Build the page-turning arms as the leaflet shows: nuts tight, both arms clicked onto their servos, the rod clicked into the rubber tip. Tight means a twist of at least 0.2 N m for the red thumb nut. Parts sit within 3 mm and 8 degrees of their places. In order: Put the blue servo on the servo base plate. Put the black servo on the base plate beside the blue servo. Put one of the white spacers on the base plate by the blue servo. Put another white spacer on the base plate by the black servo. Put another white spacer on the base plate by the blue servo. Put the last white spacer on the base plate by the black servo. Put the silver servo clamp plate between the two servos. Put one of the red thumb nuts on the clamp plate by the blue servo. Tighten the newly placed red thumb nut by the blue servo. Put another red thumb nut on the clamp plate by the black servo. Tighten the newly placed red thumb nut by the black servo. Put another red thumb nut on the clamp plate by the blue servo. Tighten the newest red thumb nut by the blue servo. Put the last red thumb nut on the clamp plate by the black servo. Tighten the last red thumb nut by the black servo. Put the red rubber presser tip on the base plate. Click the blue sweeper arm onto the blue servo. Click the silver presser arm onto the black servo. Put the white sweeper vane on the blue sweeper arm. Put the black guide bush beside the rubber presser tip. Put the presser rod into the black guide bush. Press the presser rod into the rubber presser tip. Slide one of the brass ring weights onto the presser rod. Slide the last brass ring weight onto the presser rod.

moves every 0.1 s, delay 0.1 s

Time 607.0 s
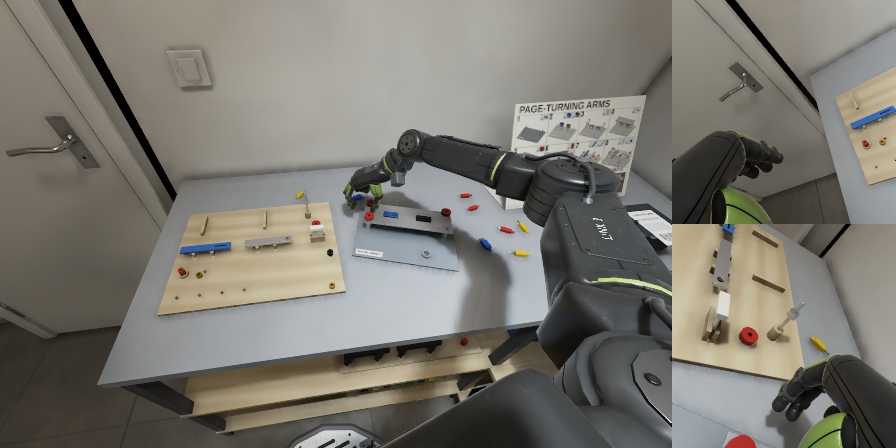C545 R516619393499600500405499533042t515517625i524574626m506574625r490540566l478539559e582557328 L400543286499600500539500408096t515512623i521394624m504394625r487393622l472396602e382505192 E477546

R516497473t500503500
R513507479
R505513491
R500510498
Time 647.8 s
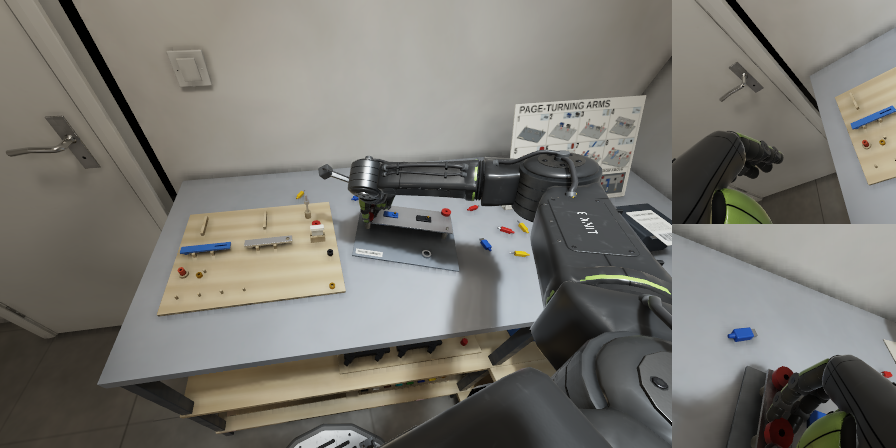C545 R520622386499600500544501590014t515532624i525561625m504562625r490543556l478542551e577556330 L400543286499600500539500408096t515512623i521394624m504394625r487393622l472396602e382505192 E477546

Rt500496500i500504500m500504500
Rt501489500i501511500m500510500r500499502l500499501
Rt501489500i500513500m501512500r500500504l501498505
Rt501492500i498509500m501512500r500499503l500499503
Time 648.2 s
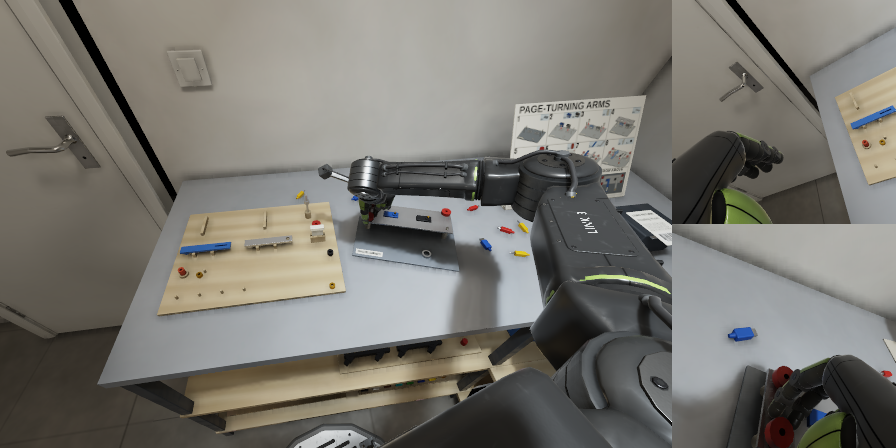C545 R520622385499600499544501590029t514524624i526569625m504568625r490542557l478542551e577556330 L400543286499600500539500408096t515512623i521394624m504394625r487393622l472396602e383505192 E477546

Rm502509500r500498506l501498506
Ri498499500m502505500
Rm503503500r500500503
Rt500501501m502501501r500500502l500500502
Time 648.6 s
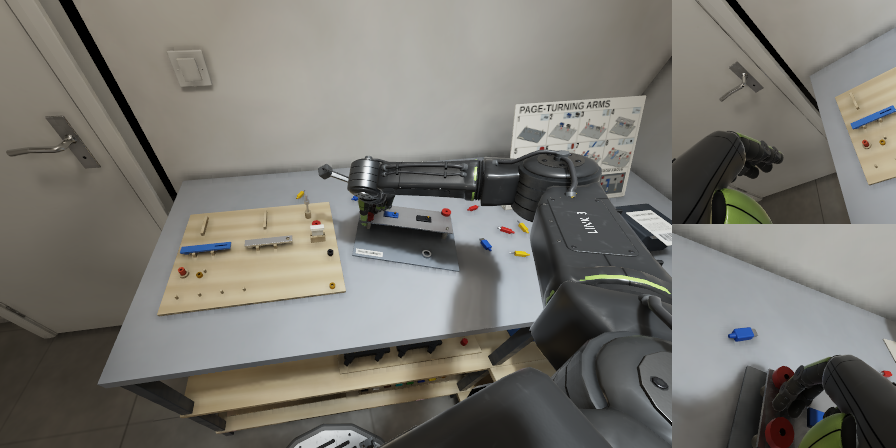C545 R520622385499600499545501590042t515519624i524575625m506578625r490540563l478539558e577556330 L400543286499600500539500408096t515512623i521394624m504394625r487393622l472396602e383505193 E477546

Ri500499501m502499501r500500502
R500499500500496500500m501498501e501496500
R500500500500487500500m500497500l501500501
R501500500500478501500r500500501
R502500499500471501500m499498500
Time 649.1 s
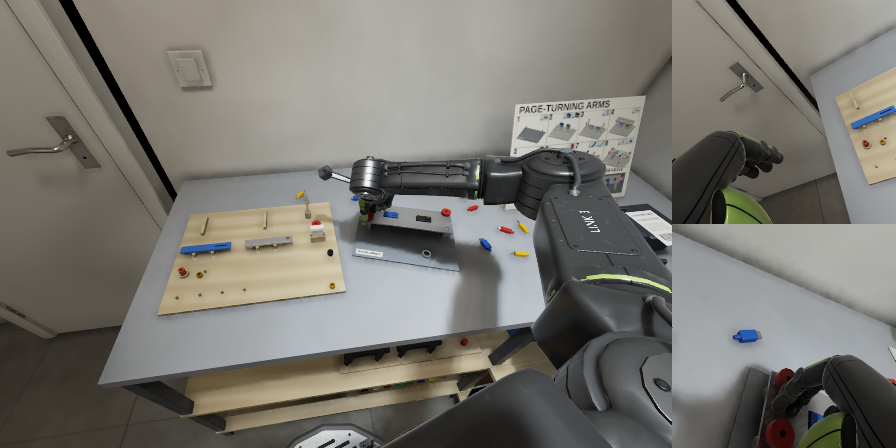C545 R520622386499600500536501593040t515520625i524574626m508577625r490540565l478539559e579555330 L400543286499600500540500408096t515512623i521394624m504394625r487393622l472396602e383505193 E477546

R501500499500470501500
R499500499500474501500
R499500500500482500500
R500500500500492500500
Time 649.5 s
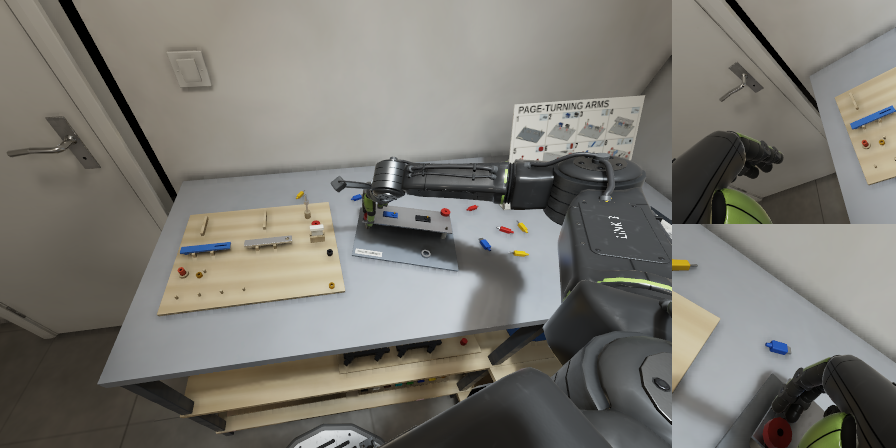C545 R520622386499600499497501600038t515520625i524573626m507573625r490540566l479539560e587554326 L400543286499600500539500408096t515512623i521394624m504394625r487393622l472396602e382505193 E477546

hold
Rm500503501
Ri500501499
Rm500504501
R501499501500499500500
R502499501t500507499i500496500m500496500
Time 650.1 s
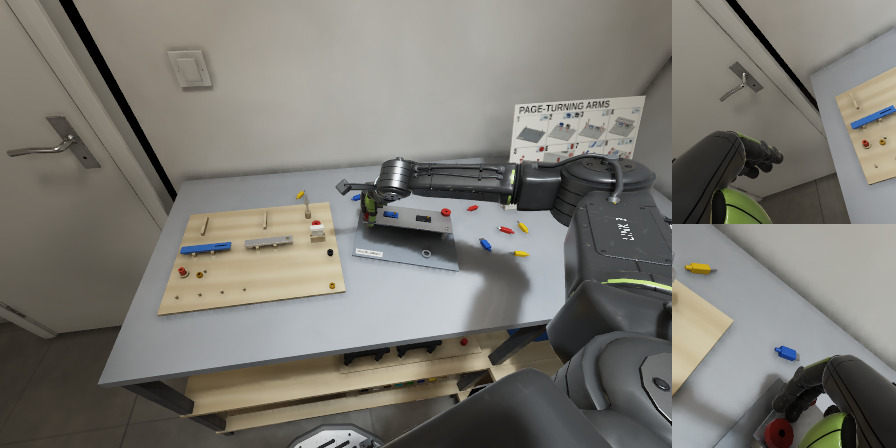C545 R520622386499600500489500599038t515520625i524574625m506573625r490540566l479539560e588554325 L400543286499600500539500408096t515512623i521394624m504394625r487393622l472396602e382505193 E477546

Ri500497500
Ri500496501m500495500
Rt500504500i500496500m500495500
Ri500496500m500495500
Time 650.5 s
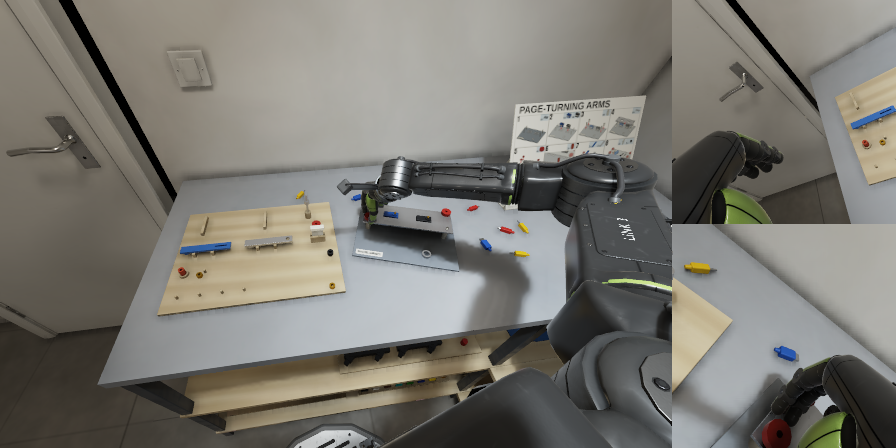C545 R521622386499600500489500599028t515527624i524571625m507568625r490540566l479539560e589554325 L400543286499600500539500408096t515512623i521394624m504394625r487393622l472396602e382505192 E477546

R500499498t500503500i500495500m500495500
Rt500504500i500496500m500495500
Rt500504500i500496500m500495500
Rt500499500i500495500m500500499
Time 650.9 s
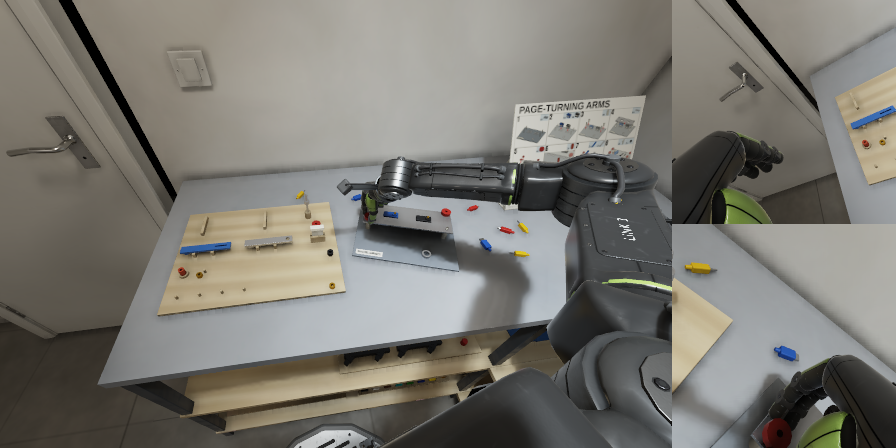C545 R521622386499600500489500599020t515529624i524565625m507563626r490540566l479539560e589554325 L400543286499600500539500408096t515512623i521394624m504394625r487393622l472396602e382505193 E477546

Rt500501500i500499500m500499500
Rt501513496i499495498m499493497r500500499l500500499
Rt502525491i498490496m499487495r500500497l500500497
Rt503528489i498487496m499486494l501500497
Ri498487496r500500497
